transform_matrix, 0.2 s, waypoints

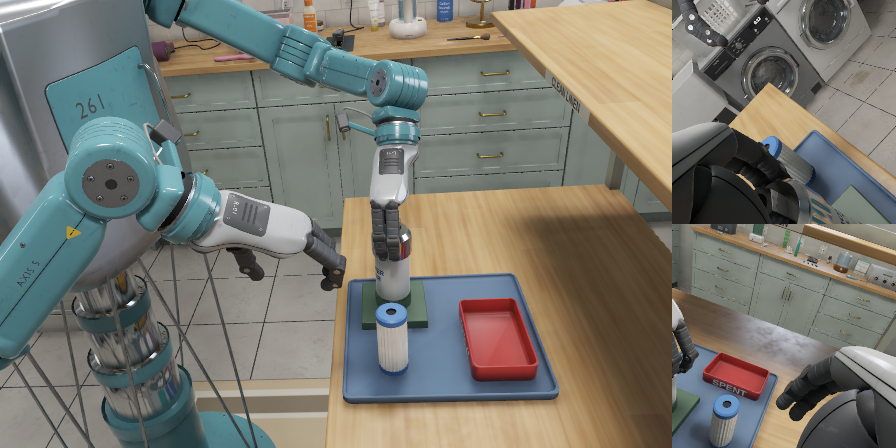R 421 -166 1035, -4 41 -91, 99 10 1, 64, tips 15 7 125, 21 86 126, 4 87 125. L 483 56 938, 0 2 -100, -12 99 2, 50, tips 15 -14 124, 21 -78 125, 4 -80 125. Base. Camera 621 -611 1378, -26 82 -51, 96 26 -9
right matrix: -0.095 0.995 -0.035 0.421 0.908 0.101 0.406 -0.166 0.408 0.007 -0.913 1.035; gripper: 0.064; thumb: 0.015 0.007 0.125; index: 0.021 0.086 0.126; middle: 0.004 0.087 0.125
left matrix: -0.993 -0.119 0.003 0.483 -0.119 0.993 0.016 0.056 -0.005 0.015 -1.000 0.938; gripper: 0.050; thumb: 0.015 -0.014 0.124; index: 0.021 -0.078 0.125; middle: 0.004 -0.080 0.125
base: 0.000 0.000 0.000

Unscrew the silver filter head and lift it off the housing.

right matrix: -0.095 0.995 -0.035 0.421 0.909 0.101 0.405 -0.166 0.407 0.007 -0.914 1.035; gripper: 0.065; index: 0.021 0.086 0.125; middle: 0.004 0.086 0.125
left matrix: -0.835 -0.550 0.000 0.484 -0.550 0.835 0.008 0.056 -0.004 0.007 -1.000 0.938; gripper: 0.035; thumb: 0.016 -0.028 0.122; index: 0.020 -0.068 0.124; middle: 0.004 -0.072 0.124
